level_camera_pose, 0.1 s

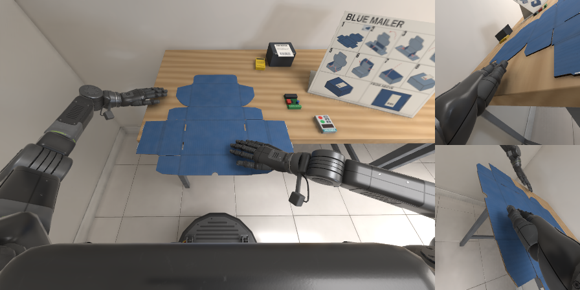R 128 508 224, -20 97 14, -80 -24 55, 29, tips 56 104 74, 26 142 99, 4 153 102, -18 146 96, -39 119 90. L -305 530 526, 33 92 21, -77 39 -50, 29, tips 56 -104 74, 27 -144 97, 5 -153 102, -17 -145 98, -39 -121 88. Base. Head 0 55. Camera 1354, 0 85 53, 100 0 0
R532627306480597514420476555029t500500500i500500500m500500500r500500500l500500500 L424633382533592521423539450029t500500500i500500500m500500500r500500500l500500500 B500500500 E500500

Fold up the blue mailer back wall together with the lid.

R529632305480597513417476551030t499500500i500502497m500499500r500499501l499504495 L424633382533592521422539451029i500500499l499498497
